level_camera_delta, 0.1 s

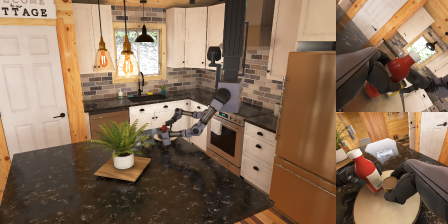R -16 889 2283, -8 66 -74, -99 0 11, 37, tips 15 20 124, 23 71 125, 5 73 125, -13 67 122, -32 67 110. L -44 866 2210, 37 4 93, 93 5 -37, 46, tips 15 -14 124, 23 -75 125, 5 -76 125, -13 -77 121, -34 -77 108. Base. Camera 960, 0 29 96, 100 1 0

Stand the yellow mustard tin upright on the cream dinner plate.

R499502500500500500485t501523494i499488497m500490497r500497499l501500500 L499502500500500500485t503467492i501515497m500510497r500504499l490504500 B500500500
